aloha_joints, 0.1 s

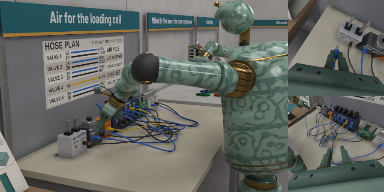R joints 135 101 -110 103 -79 88 -78, 434 -439 267, 44 63 -64, 82 -57 0, 28. L joints 117 47 -121 108 -143 74 66, 596 271 135, 55 14 -82, 24 -97 0, 14. Torso joints 274. Base. Camera -106 1409 532, 40 -90 -20, -91 -40 0
[2.038, 0.822, -2.104, 1.885, -2.488, 1.284, 1.154, 0.13, 2.356, 1.757, -1.922, 1.789, -1.383, 1.530, -1.370, 0.26, 0.274, 0.000, 0.000, 0.000]

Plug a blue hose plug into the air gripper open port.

[1.926, 0.792, -2.099, 1.730, -2.442, 1.056, 1.060, 0.07, 2.355, 1.757, -1.925, 1.788, -1.381, 1.527, -1.371, 0.26, 0.275, 0.000, 0.000, 0.000]
